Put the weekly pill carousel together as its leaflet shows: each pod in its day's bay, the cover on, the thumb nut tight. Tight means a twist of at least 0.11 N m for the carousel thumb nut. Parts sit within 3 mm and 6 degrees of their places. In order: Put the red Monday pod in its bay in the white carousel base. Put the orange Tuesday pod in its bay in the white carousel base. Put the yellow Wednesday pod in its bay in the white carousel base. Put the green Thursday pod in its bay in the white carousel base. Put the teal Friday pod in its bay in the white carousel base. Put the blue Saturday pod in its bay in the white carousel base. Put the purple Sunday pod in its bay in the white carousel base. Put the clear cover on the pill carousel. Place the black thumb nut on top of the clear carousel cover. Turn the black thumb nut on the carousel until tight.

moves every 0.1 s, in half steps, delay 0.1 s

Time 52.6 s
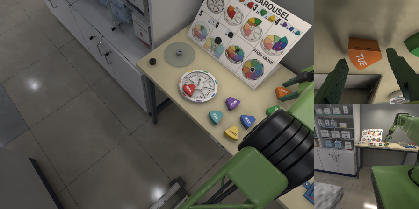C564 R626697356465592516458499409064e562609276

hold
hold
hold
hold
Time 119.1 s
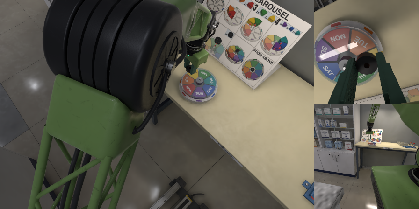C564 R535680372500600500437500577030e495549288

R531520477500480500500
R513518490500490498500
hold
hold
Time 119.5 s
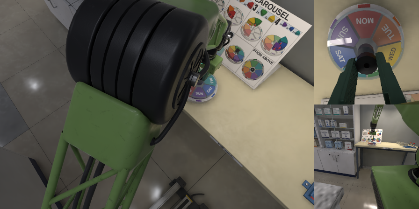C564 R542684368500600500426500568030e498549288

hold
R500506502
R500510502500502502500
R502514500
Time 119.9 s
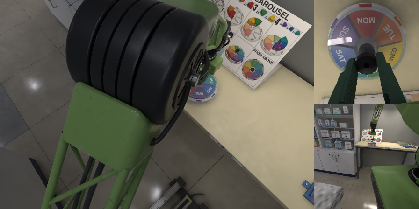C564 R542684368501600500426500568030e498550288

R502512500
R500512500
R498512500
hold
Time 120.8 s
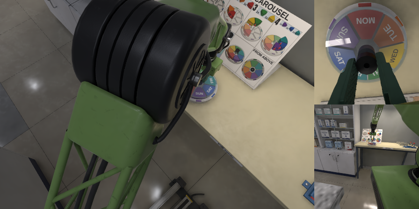C564 R542684368500600500427500568030e498550288

hold
hold
hold
R500506500
R500510500500498498500
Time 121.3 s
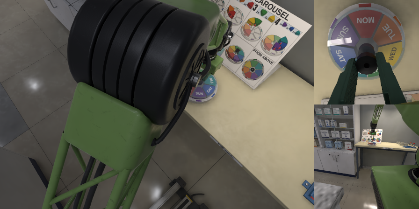C564 R542683368500600500427500568030e498550288

R500514500
R500512500
R502512500
R500510500
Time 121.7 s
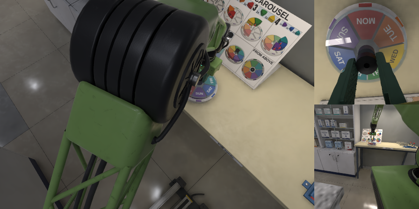C564 R542686368500600500426500568030e498551289

hold
R502510502
hold
hold
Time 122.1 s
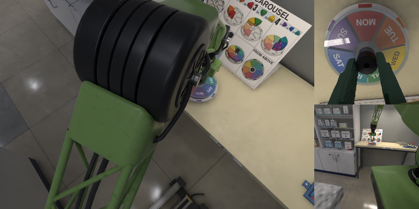C564 R542687368500600500426500568030e498551289

R502500502500534500500
R502500502500568500500
R502502502500582500500
R502502502500582500500
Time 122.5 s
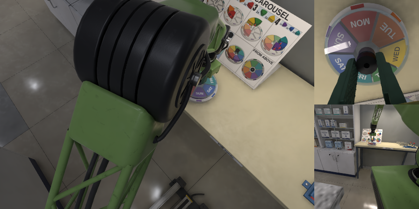C564 R541687368500600500444500583030e498551289

R502502502500582500500
R502502502500582498500
R502502500500582498500
R502502500502582500500
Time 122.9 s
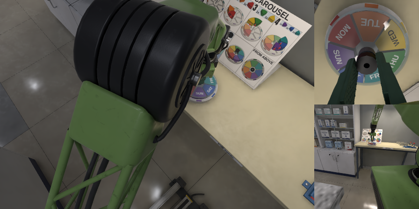C564 R541687368500600500508500600030e498551289

R502502500500584500500
R502502500500584500500
R502502500502582500500
R502502500500582498500
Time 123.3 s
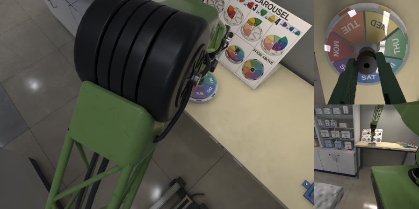C564 R541688368500600500558500582030e498552289

R502502500500582500500
R502502500502582500500
R502502500500584498500
R500502500500584500500
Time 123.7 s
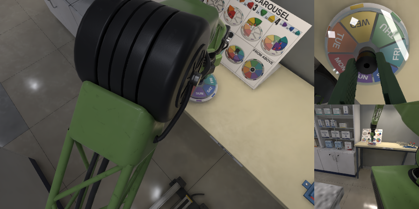C564 R542688368500600500594500535030e498552289

R500502500500582500500
R502502500500582498500
R500502500500582498500
R500502500500582500500
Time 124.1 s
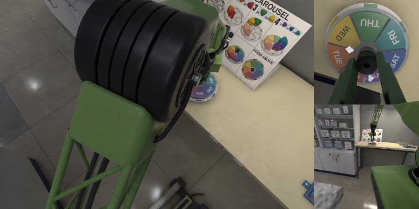C564 R542688368500600500597500475030e498552289

R500502500500582500500
R500502500500582498500
R500502500500582498500
R500502500500584500500
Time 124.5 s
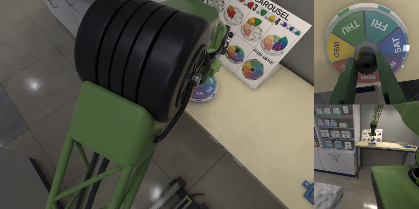C564 R542688368500600500566500425030e498552289

R500502500500584500500
R500502500500582498500
R500502500500582498500
R500502500500582500500
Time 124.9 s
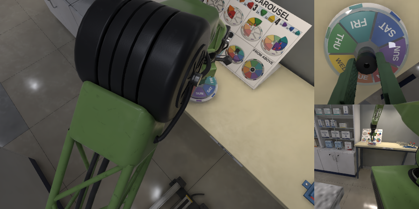C564 R542688368500600500511500401030e499552289

R500502500500582500500
R500502500500582498500
R500502502500582500500
R500502502500582500500
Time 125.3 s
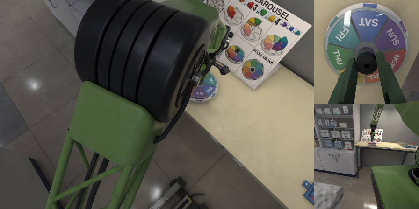C564 R542688368500600500453500412030e498552289

R500502502500582498500
R500502502500582500500
R500502502500584500500
R500502502500584500500
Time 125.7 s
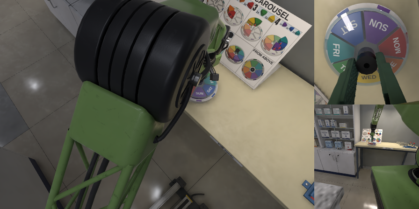C564 R542688368500600500411500454030e499552289

R500502502500582500500
R500502502500582500500
R500502502500562500500
hold
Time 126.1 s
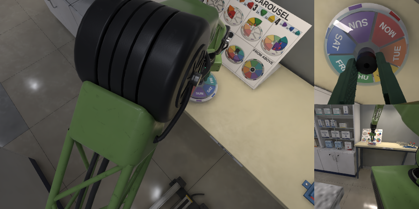C564 R542688368500600500402500519030e498552289

R500502502500506500500
hold
R500500500
hold
hold
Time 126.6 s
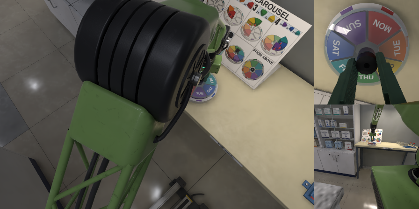C564 R542688368500600500403500525030e498552289

hold
hold
R500500500500500500515
R500500500500500500512
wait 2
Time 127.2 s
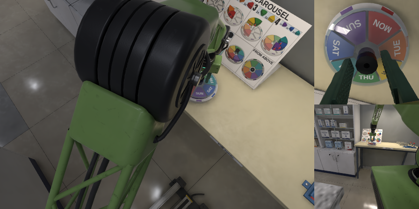C564 R542688368500600500403500525043e498552289

R500500500500486500500
R500500502500454500500
R500502502500428500500
R500502502500418500500
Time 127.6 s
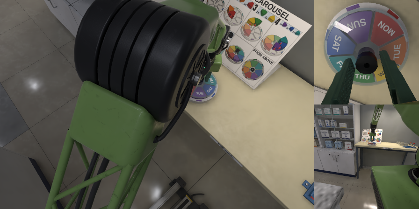C564 R542688368500600500400500495042e498552289

R500500500500416500500
R500498500500416500500
R500500500500418500500
R500500500500418500500
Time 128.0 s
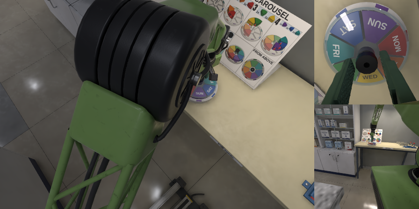C564 R542688368500600500417500444042e498552289

R500500500500418500500
R500500500500418500500
R500500500500418500500
R500500500500416500500
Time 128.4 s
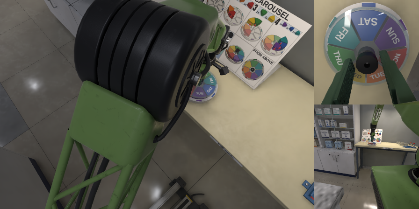C564 R542688368500600500471500404042e498552289

R500500500500416500500
R500500500500418500500
R500500498500418500500
R500498498500418500500
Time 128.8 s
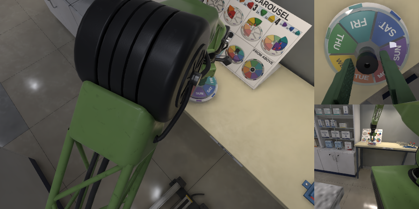C564 R542688368500600501532500405042e498551289

R500500500498418500500
R500500500498418500500
R500500500500416500500
R500498500500416500500
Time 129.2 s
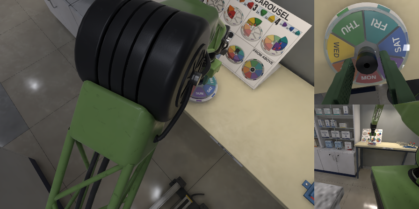C564 R542688368500600500576500435042e498552289

R500500500500418500500
R500502502500418500500
R500500500500418500500
R500500500500418500500
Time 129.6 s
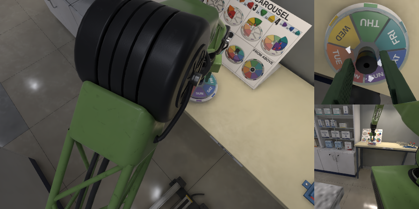C564 R542688368500600500600500498042e498552289

R500498500500418500500
R500498500500416500500
R500500500500416500500
R500500500500418500500
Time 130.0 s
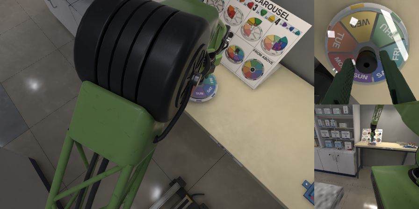C564 R542687368500600500587500550042e498551289

R500500500500418500500
R500500500500418500500
R500500500500418500500
R500500500500418498500
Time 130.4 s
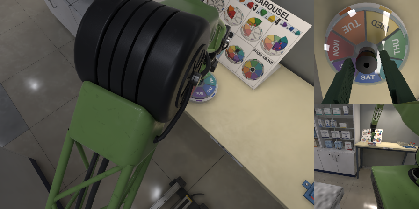C564 R542688368500600500543500590042e498552289

R500500500500416498500
R500500500500416500500
R502500500500418500500
R500498500500418500500
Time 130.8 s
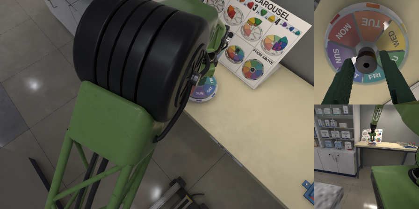C564 R542688368501600500475500597042e498551289

R500498500500418500500
R500500500500422500500
R500500500500448500500
hold
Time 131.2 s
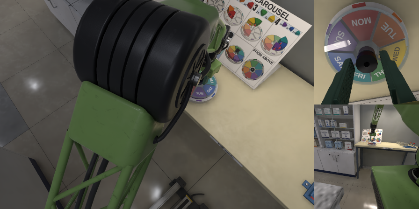C564 R542687368501600500432500573042e498551289

R500500500500496500500
hold
hold
R500500500500502500460
